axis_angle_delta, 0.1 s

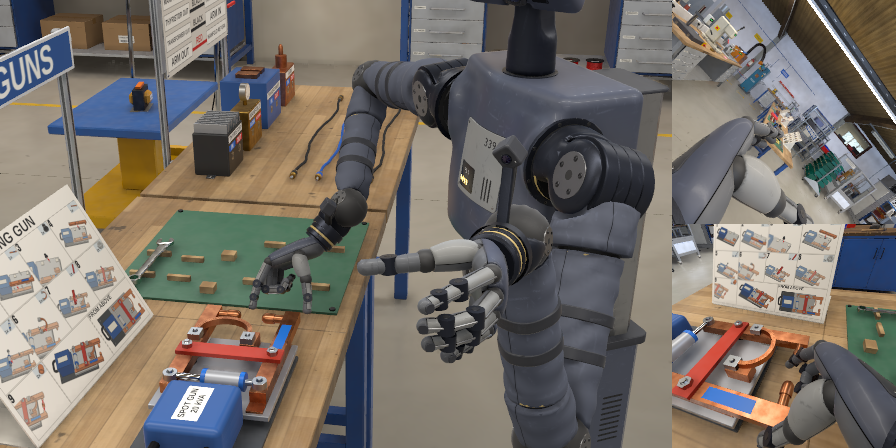R 370 -265 69, 30 54 -79, 87 -49 0, 59, tips 15 -4 125, 15 97 125, 7 43 74, -10 41 66, -21 39 59. L 462 489 501, 100 7 4, 8 -99 -11, 96, tips 15 12 123, 21 -106 124, 4 -106 125, -13 -107 122, -28 -104 102. Base. Camera 737 1124 872, -30 -86 -41, -95 33 -1

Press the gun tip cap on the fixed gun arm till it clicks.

right position: 0.0 -0.1 -1.4; gripper: 5.9; thumb: 0.0 0.0 0.0; index: 0.0 -0.1 0.0; middle: 0.0 0.0 0.0; ring: 0.0 0.0 0.0; little: 0.0 0.0 0.0
left position: 0.0 0.0 0.0
base: 0.0 0.0 0.0
